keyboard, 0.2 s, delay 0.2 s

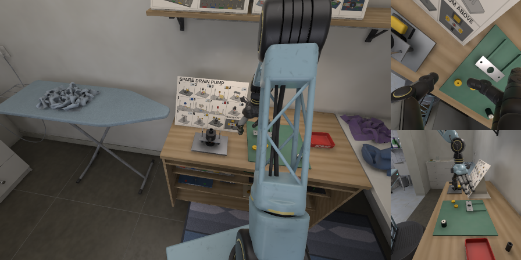R 291 722 724, 0 100 0, 89 0 45, 63, tips 0 -52 176, 30 122 160, 0 34 162, -30 122 159. Camera 1638, 0 71 70, 100 0 0

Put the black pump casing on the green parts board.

> a25 r8 s2 q7 x24 thumb 0 7 -7
